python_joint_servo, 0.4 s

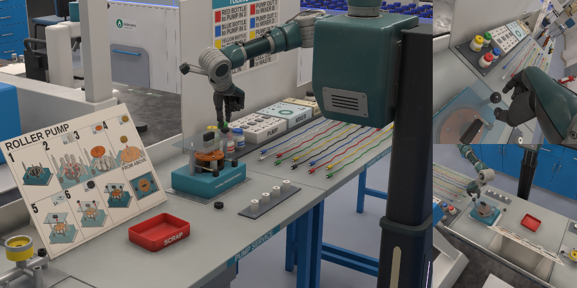R joints 85 34 -100 99 61 -108 141, 538 -164 189, -1 -1 -100, 23 -97 1, 20, tips 15 23 124, 15 71 125, 6 43 74, -10 41 66, -21 39 60. Torso joints 786. Base. Camera -528 1342 768, 56 -76 -33, -81 -59 0
arm.servo_j([1.476, 0.592, -1.747, 1.722, 1.061, -1.883, 2.466])
arm.gripper.move(0.020)
arm.move_thumb(0.015, 0.023, 0.124)
arm.move_index(0.015, 0.071, 0.125)
arm.move_middle(0.006, 0.043, 0.074)
arm.move_ring(-0.010, 0.041, 0.066)
arm.move_little(-0.021, 0.039, 0.060)
torso.move(0.786)
base.move(0.000, 0.000, 0.000)

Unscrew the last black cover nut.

arm.servo_j([1.495, 0.582, -1.781, 1.682, 1.094, -1.868, 2.496])
arm.gripper.move(0.019)
arm.move_thumb(0.016, 0.022, 0.124)
arm.move_index(0.015, 0.072, 0.125)
torso.move(0.788)
